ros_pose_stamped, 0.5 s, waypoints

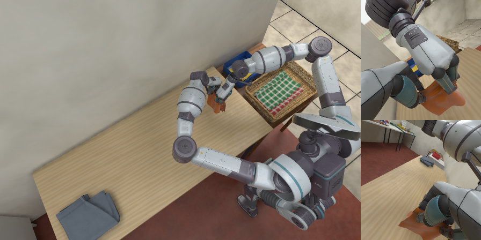R 651 66 207, 0 0 -100, 0 100 0, 0, tips 21 47 154, 28 67 155, 9 66 156. L 743 66 208, 1 0 -100, 0 100 0, 0, tips 22 -46 154, 28 -66 155, 3 -61 154. Base. Camera 161 683 1500, 37 -22 -90, -57 -82 -4
right_pose: {position: {x: 0.6505, y: 0.0657, z: 0.2065}, orientation: {x: 0.002, y: -1.000, z: 0.002, w: 0.001}}
right_gripper: {position: 0.0000}
right_thumb: {thumb_x: 0.0212, thumb_y: 0.0472, thumb_z: 0.1543}
right_index: {index_x: 0.0281, index_y: 0.0671, index_z: 0.1550}
right_middle: {middle_x: 0.0090, middle_y: 0.0661, middle_z: 0.1559}
left_pose: {position: {x: 0.7430, y: 0.0665, z: 0.2080}, orientation: {x: -0.001, y: 1.000, z: 0.000, w: 0.004}}
left_gripper: {position: 0.0000}
left_thumb: {thumb_x: 0.0215, thumb_y: -0.0464, thumb_z: 0.1537}
left_index: {index_x: 0.0284, index_y: -0.0662, index_z: 0.1548}
left_middle: {middle_x: 0.0032, middle_y: -0.0608, middle_z: 0.1544}
base: {forward: 0.0000, left: 0.0000, turn_left: 0.000}

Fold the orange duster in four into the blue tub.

right_pose: {position: {x: 0.6507, y: 0.0660, z: 0.2060}, orientation: {x: 0.002, y: -1.000, z: 0.002, w: 0.001}}
right_thumb: {thumb_x: 0.0265, thumb_y: 0.0879, thumb_z: 0.1355}
right_index: {index_x: 0.0290, index_y: 0.0420, index_z: 0.1434}
right_middle: {middle_x: 0.0073, middle_y: 0.0505, middle_z: 0.1475}
left_pose: {position: {x: 0.7437, y: 0.0670, z: 0.2076}, orientation: {x: -0.001, y: 1.000, z: 0.000, w: 0.003}}
left_thumb: {thumb_x: 0.0263, thumb_y: -0.0841, thumb_z: 0.1365}
left_index: {index_x: 0.0287, index_y: -0.0420, index_z: 0.1435}
left_middle: {middle_x: 0.0074, middle_y: -0.0483, middle_z: 0.1483}
base: {forward: 0.0051, left: -0.0774, turn_left: 0.000}
